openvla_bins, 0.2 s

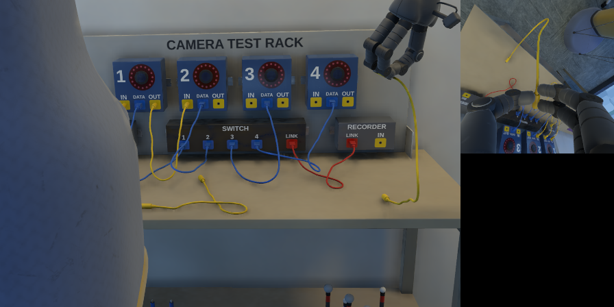R 305 -157 1062, -32 84 43, -77 3 -64, 3, tips 0 -15 160, 15 9 160, -15 11 162. Camera 1294, -3 -95 -30

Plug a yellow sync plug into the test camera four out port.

136 122 135 126 136 133 0 128 128 128 128 128 128 128 128 128
